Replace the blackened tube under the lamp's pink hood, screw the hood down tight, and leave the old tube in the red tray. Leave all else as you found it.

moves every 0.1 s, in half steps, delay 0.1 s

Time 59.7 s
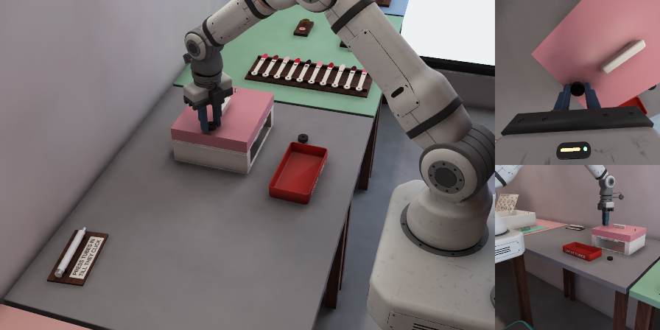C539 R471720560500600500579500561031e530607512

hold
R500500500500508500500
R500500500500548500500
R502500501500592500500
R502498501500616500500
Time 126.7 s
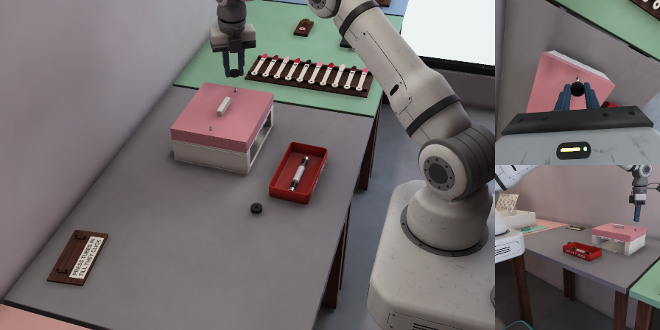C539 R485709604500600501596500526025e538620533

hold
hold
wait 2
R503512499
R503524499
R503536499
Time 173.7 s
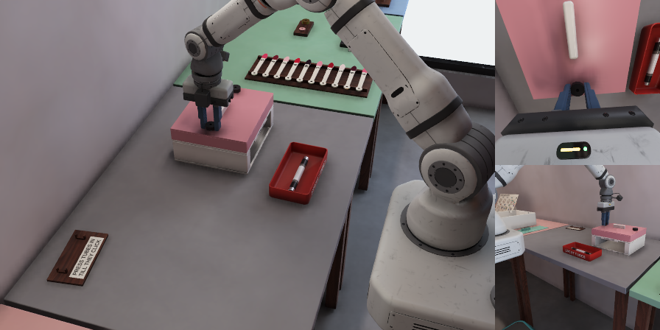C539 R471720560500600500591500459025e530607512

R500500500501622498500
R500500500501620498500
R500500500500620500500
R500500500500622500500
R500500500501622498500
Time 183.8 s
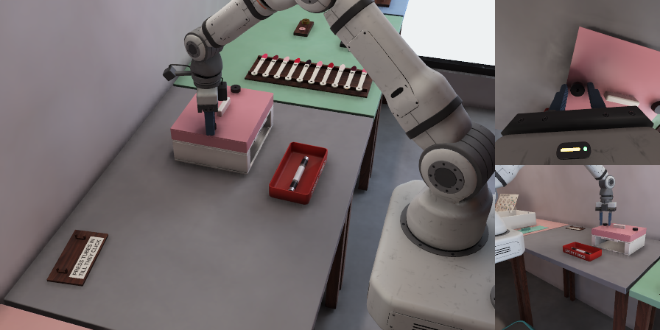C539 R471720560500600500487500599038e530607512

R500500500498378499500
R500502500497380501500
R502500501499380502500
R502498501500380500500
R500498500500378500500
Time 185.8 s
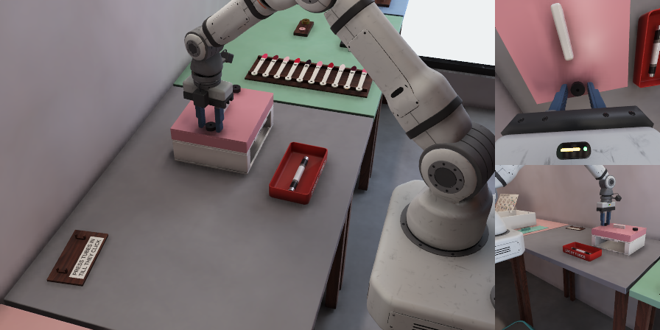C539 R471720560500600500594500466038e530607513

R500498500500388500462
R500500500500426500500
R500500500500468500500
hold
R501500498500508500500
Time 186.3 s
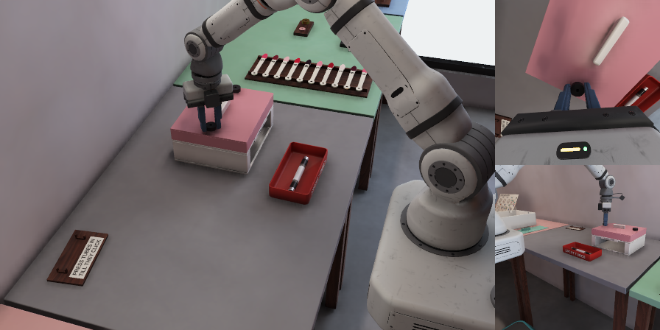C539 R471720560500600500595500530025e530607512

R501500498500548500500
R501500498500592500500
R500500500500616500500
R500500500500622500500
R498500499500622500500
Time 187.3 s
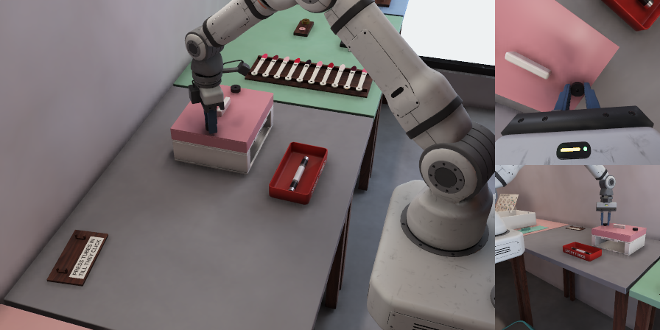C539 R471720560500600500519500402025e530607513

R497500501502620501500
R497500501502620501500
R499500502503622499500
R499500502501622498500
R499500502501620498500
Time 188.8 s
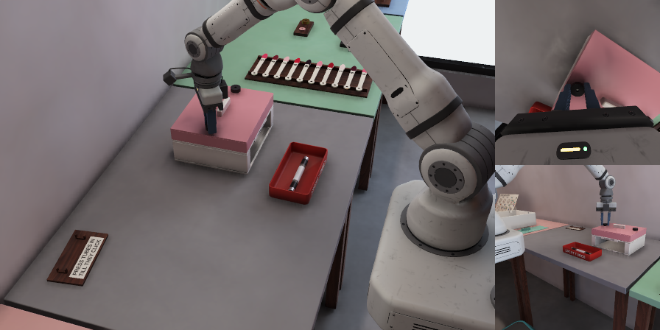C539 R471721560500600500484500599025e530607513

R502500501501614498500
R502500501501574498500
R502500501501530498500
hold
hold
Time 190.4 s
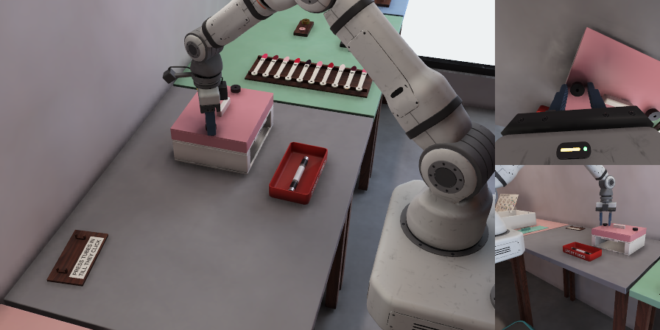C539 R471721560500600501475499597038e530607512

R500500500497378501500
R500500500499376502500
R502498501499378502500
R500500500500378500500
R500500500500378500500
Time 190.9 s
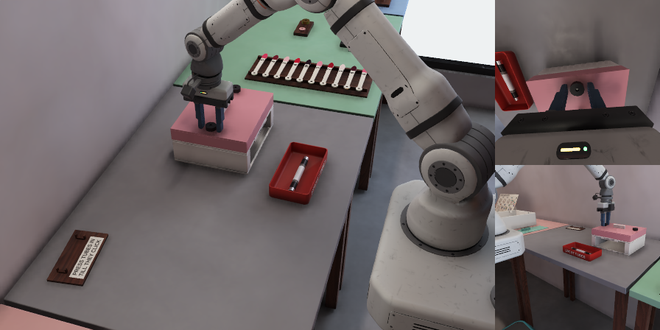C539 R471721560500600500403500525038e530607513

R500500500500376500500
R501498498500378500500
R500498500500378500500
R500500500498378499500
R500500500498376499500
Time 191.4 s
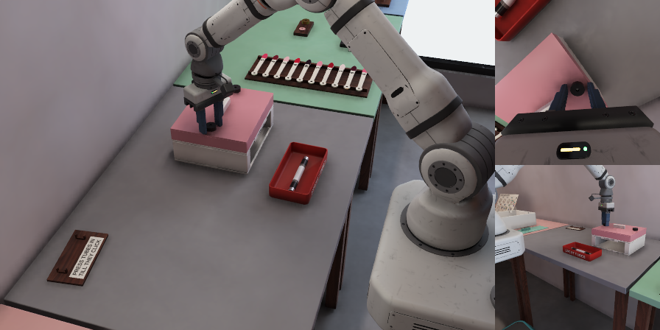C539 R471720560500600500432500427038e530607512

R500500500500376500500
R500498500500378500500
R501500498500378500500
R500500500500378500500
R500500500500378500500
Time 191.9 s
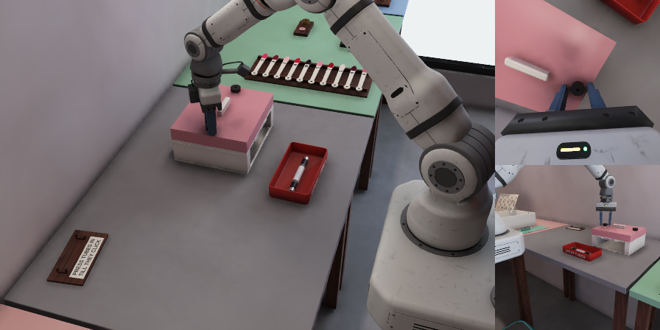C539 R471721560500600500532500405038e530607513

R500498500500384500462
R500500500500424500500
hold
R500500500500496500500
R500500500500508500500
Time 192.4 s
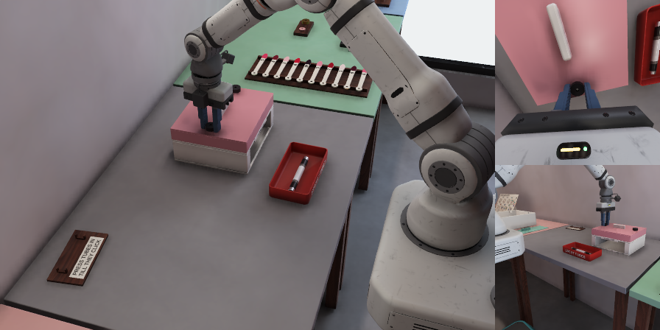C539 R471721560500600500588500453025e530607512

R500500500500548500500
R500500500500594500500
R500500500500620500500
R500500500500624500500
R500500500500624500500
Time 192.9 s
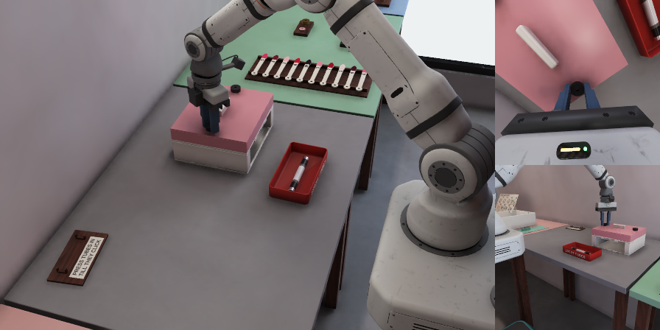C539 R471721560500600500552500415025e530607512

R500500500502624501500
R500500500502626501500
R500500500501626498500
R500500500501626498500
R500500500501624498500
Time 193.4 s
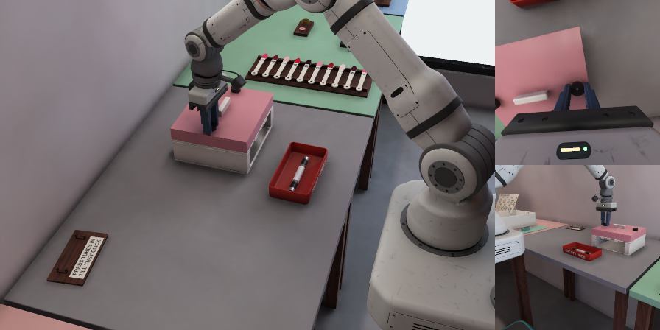C539 R471721560500600500449500414025e530607513

R500500500501624498500
R500500500501622498500
R500500500501608498500
R500500500501590498500
R500500500501580498500
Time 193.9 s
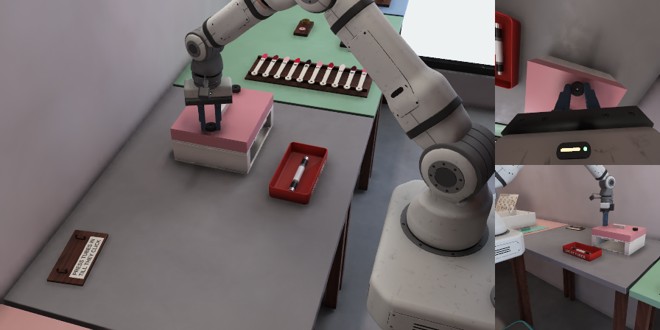C539 R471721560500600500400500501025e530607513

R500500500501578498500
R500500500501578498500
R500500500501578498500
R500500500500578500500
R500500500500576500500
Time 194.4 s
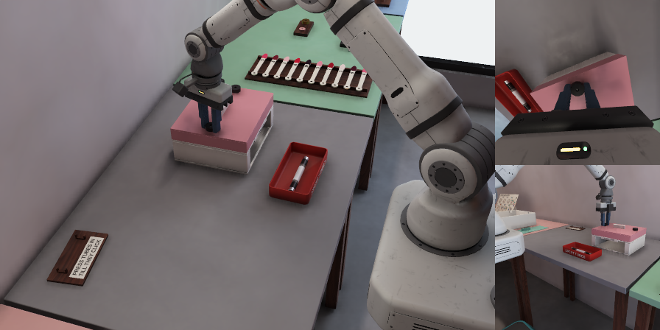C539 R471721560500600500423500563025e530607513

R500500500500552500500
hold
hold
hold
R500500500500504500516
hold
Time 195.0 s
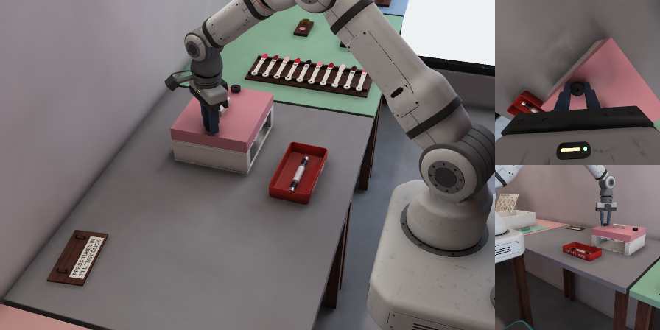C539 R471721560500600500448500586026e530607513

hold
hold
hold
hold
hold
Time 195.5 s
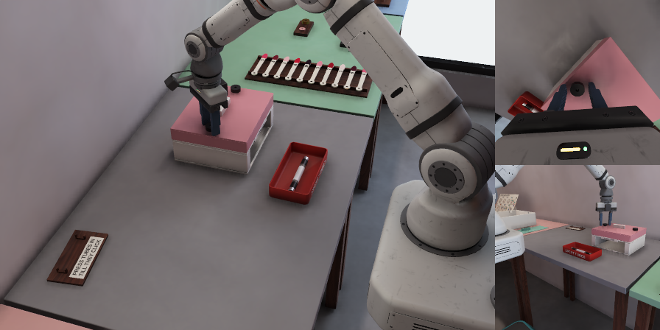C539 R471721560500600500450500586042e530608513

hold
R500494500
R500488500
R500480500
R503476499500500500507
R509462494
R520448484500500500523
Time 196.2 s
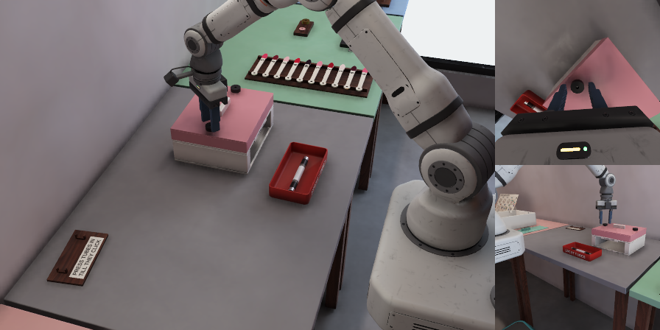C539 R471717560500600500450500586042e531606512

R533428471
R543418463500500500520
R547418461
R545428463500500500506
R535452472
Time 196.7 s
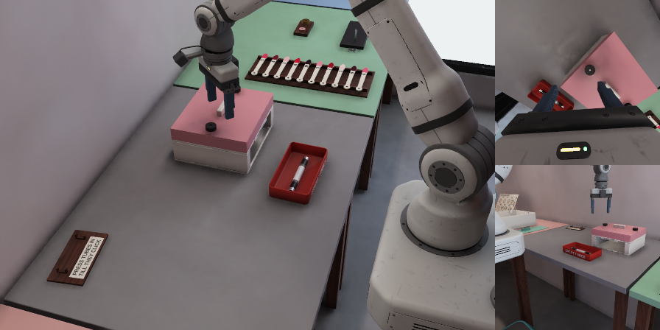C539 R479700553500600500450500586077e542593503

R522472481
R510490492
hold
hold
hold
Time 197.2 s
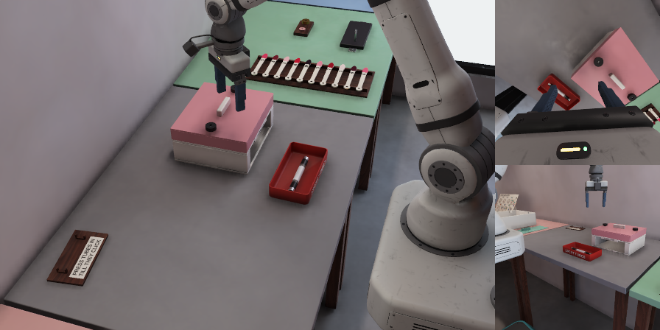C539 R485693549500600500450500586080e548587498

hold
hold
hold
hold
hold
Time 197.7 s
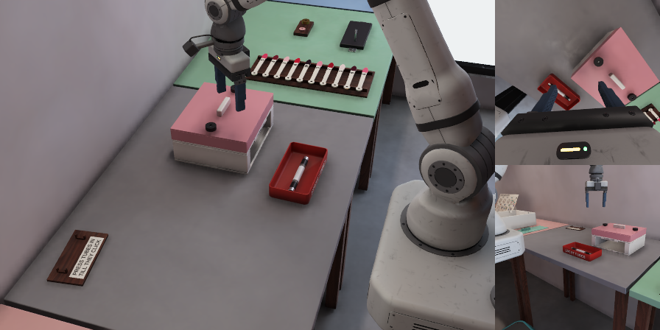C539 R485693549500600500450500586080e547588498

hold
hold
hold
hold
hold
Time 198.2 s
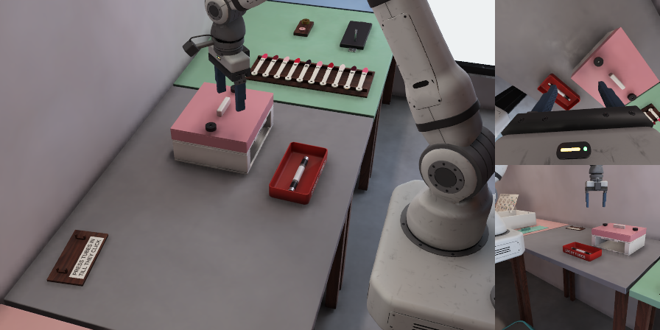C539 R485693549500600500450500586080e547588498

done
